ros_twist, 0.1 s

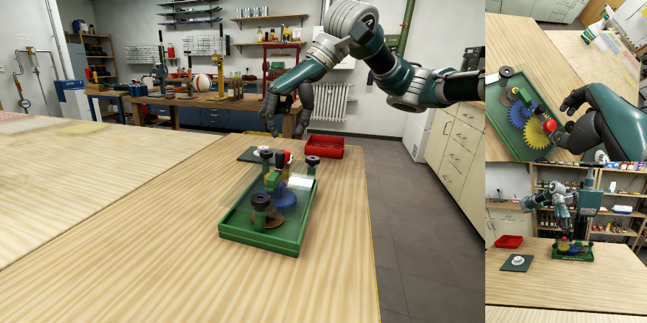R 491 -167 158, 1 0 -100, 92 39 1, 35, tips 15 22 124, 24 71 126, 6 72 125, -10 40 66, -22 39 60. Base. Camera 384 331 290, 35 -86 -37, -93 -38 -1

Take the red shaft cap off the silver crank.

twist: {linear: {x: 0.001, y: 0.003, z: -0.077}, angular: {x: 0.00, y: 0.00, z: 0.00}}
gripper: {position: 0.035}
thumb: {thumb_x: 0.000, thumb_y: 0.000, thumb_z: 0.000}
index: {index_x: 0.000, index_y: 0.000, index_z: 0.000}
middle: {middle_x: 0.000, middle_y: 0.000, middle_z: 0.000}
ring: {ring_x: 0.000, ring_y: 0.000, ring_z: 0.000}
little: {little_x: 0.000, little_y: 0.000, little_z: 0.000}
cmd_vel: {linear: {x: 0.000, y: 0.000}, angular: {z: 0.00}}
